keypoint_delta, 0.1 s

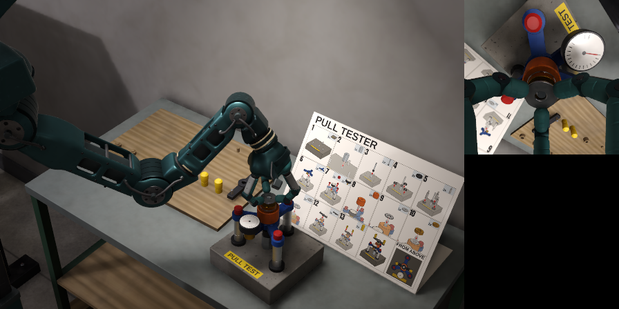R 74 1062 1215, 0 100 0, -93 0 38, 31, tips 0 -24 136, 20 12 136, -20 12 136. Base. Camera 1271, -1 61 79, 100 1 0

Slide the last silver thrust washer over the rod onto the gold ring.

R500510500487499505514499494t500506496i490495494m509494494 B500500500
